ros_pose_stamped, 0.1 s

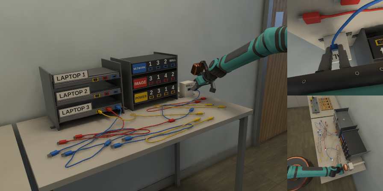R 849 -32 66, 75 12 -65, -16 99 0, 16. Camera -329 789 471, 88 -37 -30, -40 -92 -5
pose: {position: {x: 0.8487, y: -0.0325, z: 0.0663}, orientation: {x: -0.072, y: 0.904, z: 0.033, w: 0.420}}
gripper: {position: 0.0158}

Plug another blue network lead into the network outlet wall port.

pose: {position: {x: 0.8534, y: -0.0320, z: 0.0599}, orientation: {x: -0.071, y: 0.902, z: 0.034, w: 0.423}}
gripper: {position: 0.0000}
